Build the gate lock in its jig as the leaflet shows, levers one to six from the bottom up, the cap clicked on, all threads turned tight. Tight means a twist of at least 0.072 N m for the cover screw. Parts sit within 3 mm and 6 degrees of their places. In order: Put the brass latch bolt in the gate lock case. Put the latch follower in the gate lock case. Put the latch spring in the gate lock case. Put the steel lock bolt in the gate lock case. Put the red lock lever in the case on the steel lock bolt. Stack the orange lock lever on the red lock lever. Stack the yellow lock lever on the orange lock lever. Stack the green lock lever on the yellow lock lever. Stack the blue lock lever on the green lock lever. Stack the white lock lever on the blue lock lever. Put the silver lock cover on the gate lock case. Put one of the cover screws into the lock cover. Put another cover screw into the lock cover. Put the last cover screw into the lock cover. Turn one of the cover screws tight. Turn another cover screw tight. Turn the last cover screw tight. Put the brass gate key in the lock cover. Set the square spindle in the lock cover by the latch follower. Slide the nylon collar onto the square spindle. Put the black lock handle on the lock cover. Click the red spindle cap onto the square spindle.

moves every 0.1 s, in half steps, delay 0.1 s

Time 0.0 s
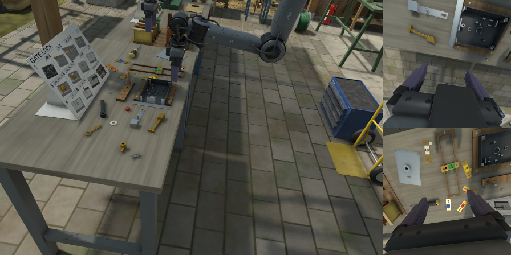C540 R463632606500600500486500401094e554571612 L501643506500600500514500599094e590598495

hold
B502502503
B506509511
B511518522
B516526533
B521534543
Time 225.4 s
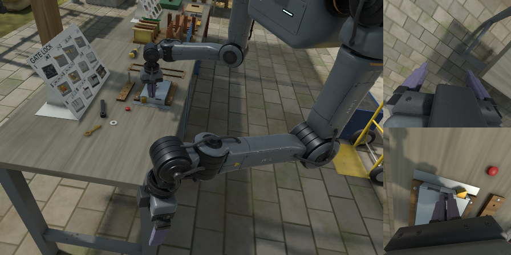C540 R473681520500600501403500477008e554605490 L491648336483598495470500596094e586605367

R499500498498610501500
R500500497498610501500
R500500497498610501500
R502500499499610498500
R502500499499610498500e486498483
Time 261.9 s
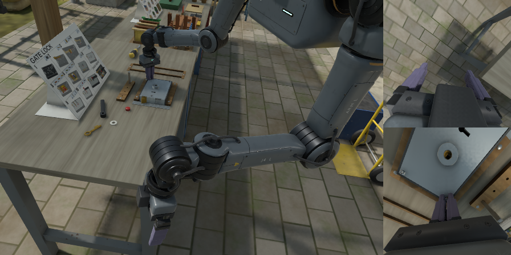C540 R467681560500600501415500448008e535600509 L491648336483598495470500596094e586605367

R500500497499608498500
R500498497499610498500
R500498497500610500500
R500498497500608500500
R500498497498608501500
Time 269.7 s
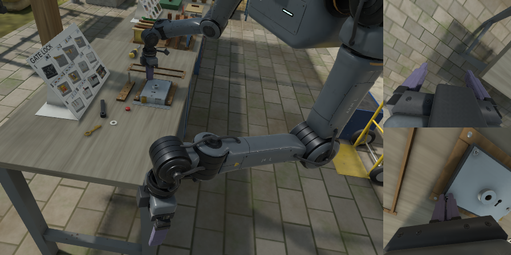C540 R466681559499600500543501410008e536592527 L491648335483598495470500596094e586605367

R503500500499608498500
R502500499499608498500
R502500499500608500500
R503500497500608500500
R503500497497608500500
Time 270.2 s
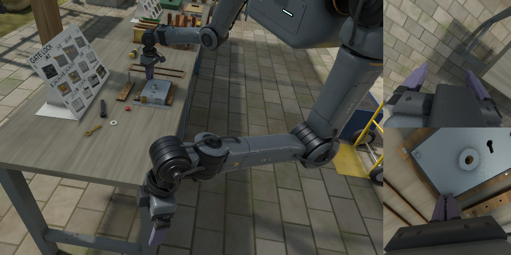C540 R467681560500600501443501418008e536599513 L491648336483598495470500596094e586605367

R503500497497608500500
R502500496500608500500
R502500496500608500500
R500500497497608500500
R500500497497608500500
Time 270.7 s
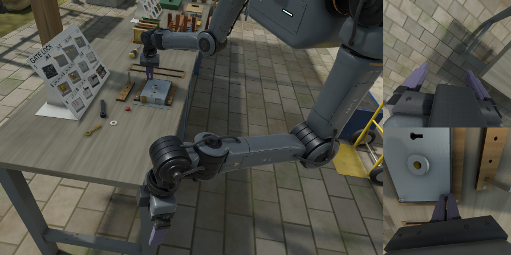C540 R467681560500600501400500508008e533601503 L491648336483598495470500596094e586605367

R500500497500610500500
R500500497500610500500
R500500497500608500500
R499500498500608500500
R499498498500608500500e468490491
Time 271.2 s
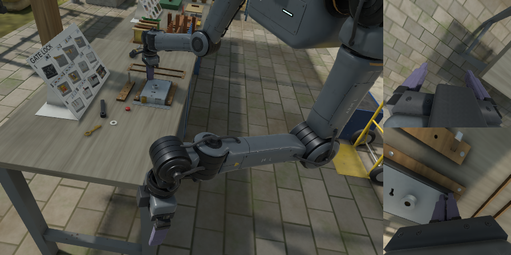C540 R467681560500600500457500590008e527600498 L491648336483598495470500596094e586605367

R499498498500608500500
R499498498500610500500
R497498500500610500500
R498498501500608500500e452478494
R498498501500608500500
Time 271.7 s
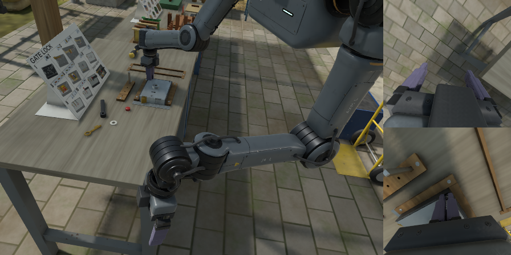C540 R467681559500600499557500582008e515596495 L491648336483598495470500596094e586605367

R498498501500608500500
R498498501502600499510
R500498500502562499506
hold
R501498502500502500500
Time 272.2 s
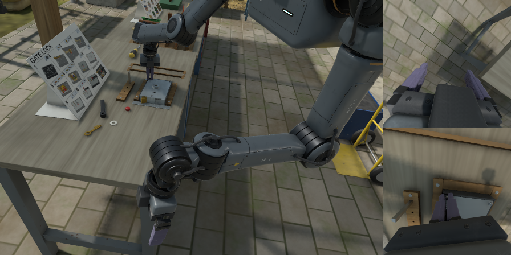C540 R467681559500600500599500517013e503590494 L491648336483598495470500596094e586605367

R500498503500492500500e508506501
R498498504501452502500e525516502
R500500503500412500500
R501502502500394500500
R498500501501390502500e555530502
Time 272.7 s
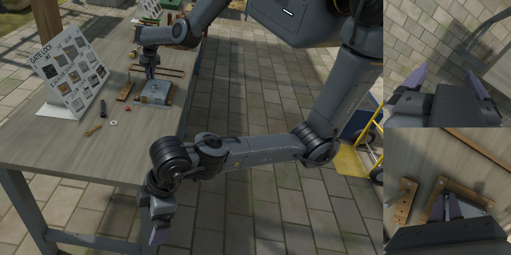C540 R467681559500600500582500558014e508592495 L491648335483598495470500596094e586605367

R500500500501390502500
R502500499500392500500
R498500501500392500500
R498500501500392500500
R502500499498392501500
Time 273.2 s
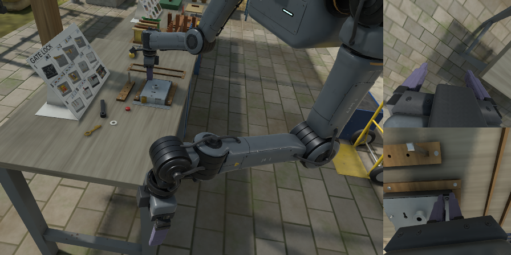C540 R467681560501600500490500600014e521598496 L491648336483598495470500596094e586605367

R500500500498392501500
R500500500498392501500
R498500501500392503500
R500500500501392502500
R500500500500392500500
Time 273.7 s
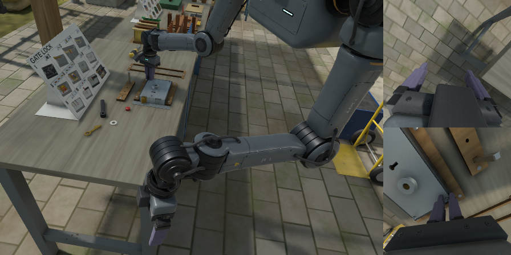C540 R467681559500600500409500541014e530601500 L491648336483598495470500596094e586605367

R498498501500392500500
R498498501498392501500e516496531
R500500500498392501500
R501500502500392500500
R499500498500392500500
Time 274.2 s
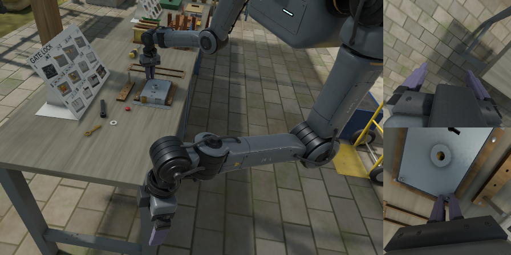C540 R467681560500600500418500442014e535600507 L491648336483598495470500596094e586605367

R499500498500392500500
R500500500500392500500
R500500500499392498500
R500500500499392498500
R498500501498392501500
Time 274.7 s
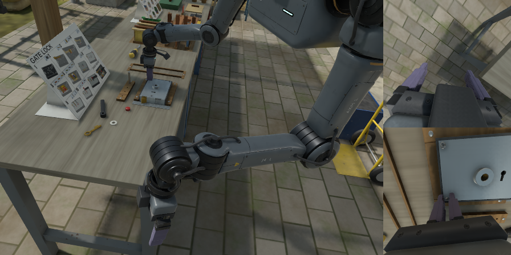C540 R467681559500600501509501400014e536596519 L491648336483598495470500596094e586605367

R501500502498392501500
R500500500500392500500
R500500500500392500500
R500498500500392500500
R501498502500392500500
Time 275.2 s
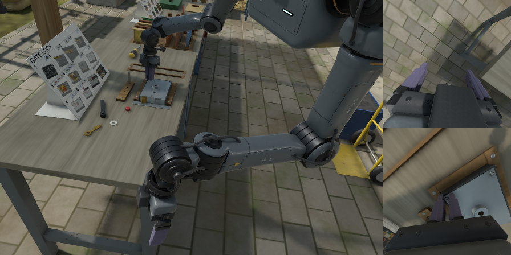C540 R467681559500600500591501458014e535588532 L491648336483598495470500596094e586605367

R500500500500392500500e489474530
R499500498500392500500
R499500498500392500500
R501498502500392500500
R501500502500400500500e489476521
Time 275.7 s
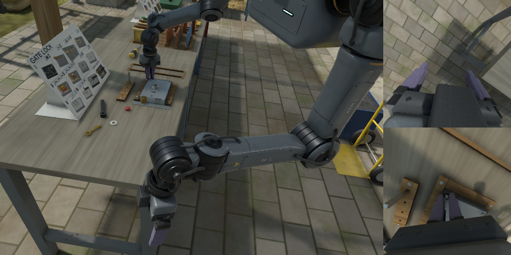C540 R467681559500600501582500557014e533580542 L491648336483598495470500596094e586605367

R500500500500438500500
R499500498500478500500
hold
R500500500500502500486
R500500500
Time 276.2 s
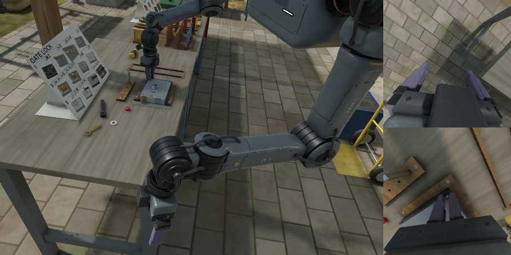C540 R467681559500600500554500584014e531576545 L491648336483598495470500596094e586605367

hold
hold
hold
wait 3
R500500500500546500500
R500500500500592500500
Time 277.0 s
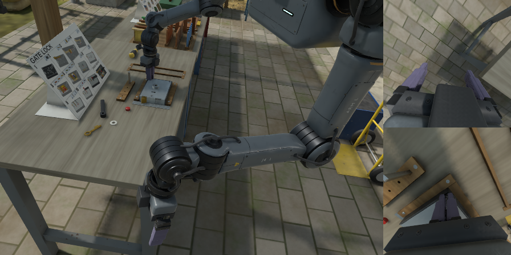C540 R467681559500600500555500583008e531576545 L491648336483598495470500596094e586605367

R500500500498608501500e512532474
R500500500498608501500
R500500500500608500500
R500500500499608498500
R500500500499610498500e505532461
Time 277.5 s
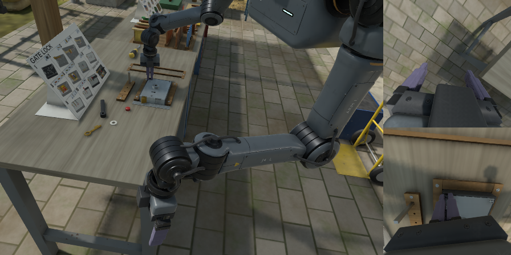C540 R467681559499600500600501502008e534584538 L491648335483598495470500596094e586605367

R500500500500610500500
R501500502500608500500
R501500502499608498500
R503500500499608498500
R502500499500608500500e504530444
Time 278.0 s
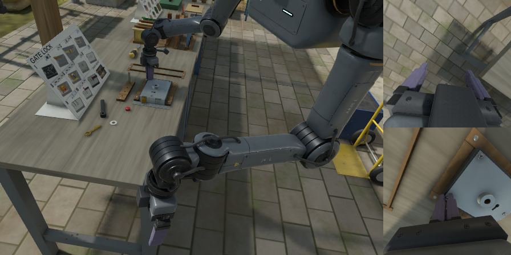C540 R466681559500600500552500414008e536592527 L491648335483598495470500596094e586605367

R502500499500610500500
R502500499499610498500
R502500499499608498500
R502500499500608500500
R502500499498608501500
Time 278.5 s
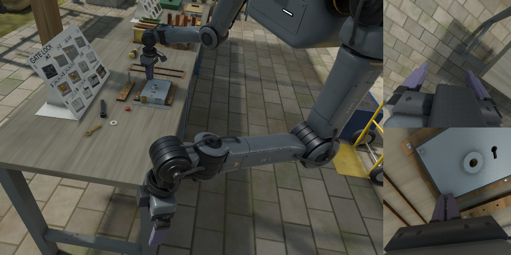C540 R467681560500600500452500412008e536598513 L491648336483598495470500596094e586605367

R502500499498608501500
R502500499499610498500
R500500497499610498500
R500500497500608500500
R500500497500608500500
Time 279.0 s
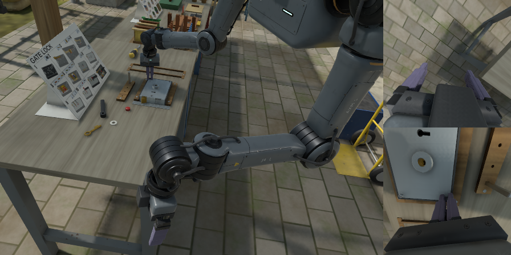C540 R467681560500600500400500498008e533601503 L491648336483598495470500596094e586605367

R500500500500608500500
R500500500500608500500
R500500500500610500500e477496486
R500500500502610499500
R500500500502608499500
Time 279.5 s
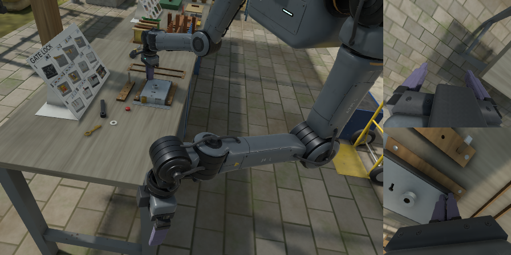C540 R467681559500600499448500585008e527600498 L491648336483598495470500596094e586605367

R500500500500608500500
R500500500500608500500
R500500500502608499500
R500500500502608499500e454480496
R498498501500608500500
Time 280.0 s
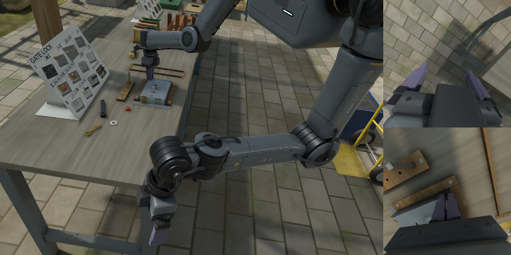C540 R467681559500600500547500588008e515596495 L491648336483598495470500596094e586605367

R498498501500608500500
R498498501500602500500e456472501
R500498500500564500500
hold
hold
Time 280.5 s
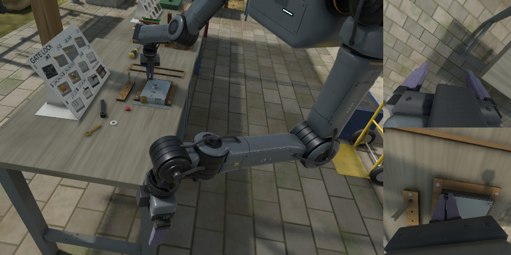C540 R467681559500600500598500518008e504590494 L491648336483598495470500596094e586605367

R501498502500500500510
hold
hold
hold
R498500501
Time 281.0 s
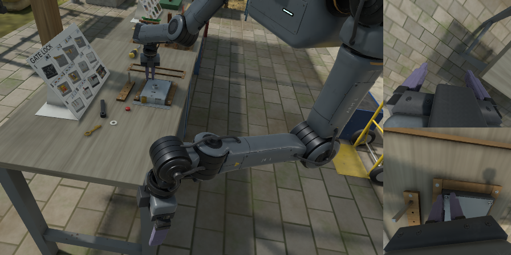C540 R467681559500600500599500517018e504590494 L491648336483598495470500596094e586605367

hold
hold
hold
R502488499500490500500
R503478500500480500503
R506482500500462500500
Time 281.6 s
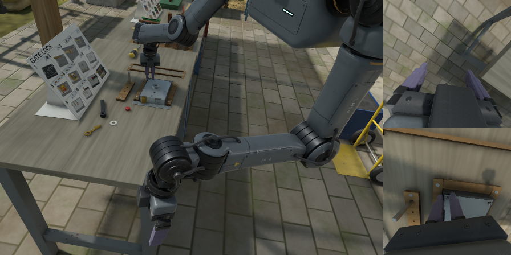C540 R467680559500600500598500520018e504590494 L491648336483598495470500596094e586605367

R508490501500446500500
R510496499500438500500
R509500498500434500500
R509500498500432500500e544524501
R510500499500432500500e545522503
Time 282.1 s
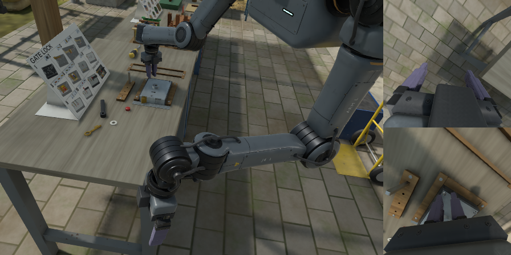C540 R469677559500600500576500565021e512595493 L491648336483598495470500596094e586605367

R510500499500432500500e541518501
R507500499500434500500e538514501
R507500499500434500500
R508500501498432501500
R509500498498432501500
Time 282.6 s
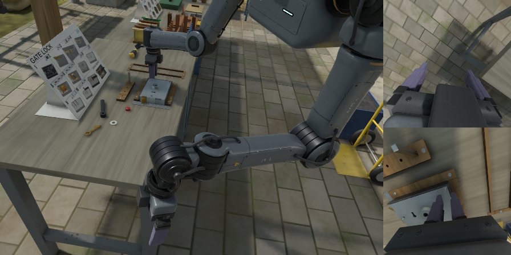C540 R471677559500600500522500598021e523600494 L491648336483598495470500596094e586605367

R509500498500434500500
R509500498501434502500
R508500501500432500500
R510500499500432500500
R508500501498432501500
